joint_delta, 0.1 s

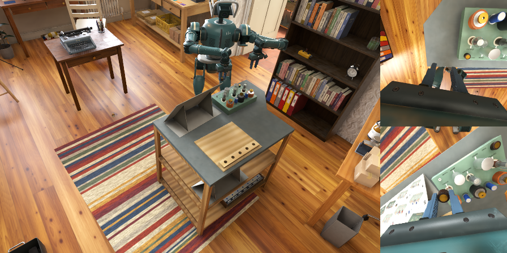R joints 95 10 -83 70 -87 99 44, 518 -11 227, -1 1 -100, -30 96 1, 27. L joints 82 70 -65 131 -80 105 -94, 324 270 219, 0 0 -100, 41 -91 0, 35. Torso joints 359. Base. Camera 2102 -346 1282, -71 5 -70, 2 100 5

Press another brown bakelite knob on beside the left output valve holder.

R471514487505478472312491 L503504503500506506497500 B500500500
